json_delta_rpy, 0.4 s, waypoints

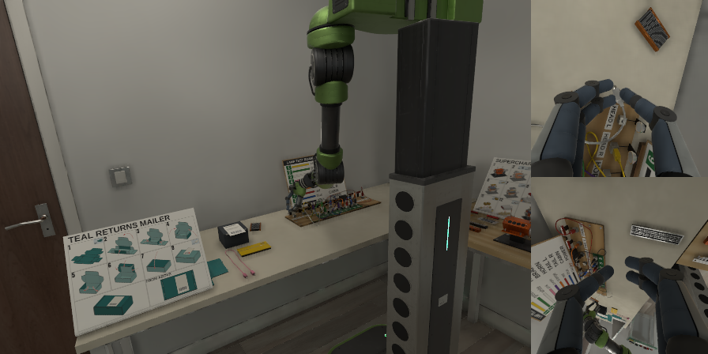R 364 -516 237, 24 32 -92, -94 -17 -31, 16, tips 0 -17 145, 12 16 147, -12 16 147. L 563 131 89, 16 46 -87, 94 19 28, 6, tips 0 9 145, 12 -17 147, -12 -10 145. Base. Camera -649 822 604, 88 -41 -23, -44 -89 -9

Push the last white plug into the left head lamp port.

{"right": {"position": {"x": 0.0, "y": 0.1, "z": 0.0}, "thumb": {"thumb_x": 0.0, "thumb_y": 0.1, "thumb_z": 0.0}, "index": {"index_x": 0.0, "index_y": -0.2, "index_z": 0.0}, "middle": {"middle_x": 0.0, "middle_y": 0.5, "middle_z": 0.2}}, "left": {"position": {"x": 22.4, "y": -37.5, "z": 15.8}, "rotation": {"roll": -22.2, "pitch": -13.0, "yaw": 22.1}, "grip": 0.00, "thumb": {"thumb_x": 0.0, "thumb_y": -11.4, "thumb_z": -4.8}, "index": {"index_x": 0.0, "index_y": -0.3, "index_z": 0.5}, "middle": {"middle_x": 0.0, "middle_y": 20.2, "middle_z": -10.1}}, "base": {"forward": -0.1, "left": 0.2, "turn_left": 0.0}}
